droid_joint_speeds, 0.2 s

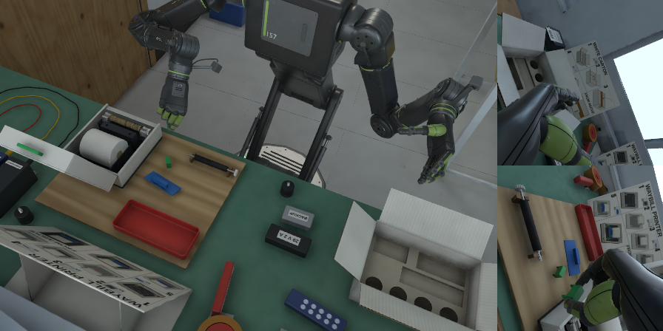R joints 40 49 -44 133 36 -88 16, 430 -190 126, 21 -31 -93, 79 61 -3, 11, tips 21 28 124, 15 63 125, 7 45 63, -10 43 56, -22 42 51. L joints -5 23 67 136 69 -80 89, 351 447 310, 83 -55 1, -52 -78 35, 96, tips 15 12 123, 21 -106 124, 4 -106 125, -13 -107 122, -28 -104 102. Torso joints 427. Base. Camera 1064 370 1004, -55 -26 -79, -49 87 5

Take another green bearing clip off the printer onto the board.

[-0.36, -0.16, -0.30, -0.14, -0.49, 0.36, -0.01, 1.00, 0.000, 0.000, 0.000, 0.000, 0.000, 0.000, 0.000, 0.000, 0.000, 0.000, 0.000, 0.000, 0.000, 0.000, 0.000, 0.00, 0.00, 0.00, 0.00, 0.00, 0.00, 0.00, 0.00, 0.000, 0.000, 0.000, 0.000, 0.000, 0.000, 0.000, 0.000, 0.000, 0.000, 0.000, 0.000, 0.000, 0.000, 0.000, 0.000, 0.000, 0.000, 0.00]
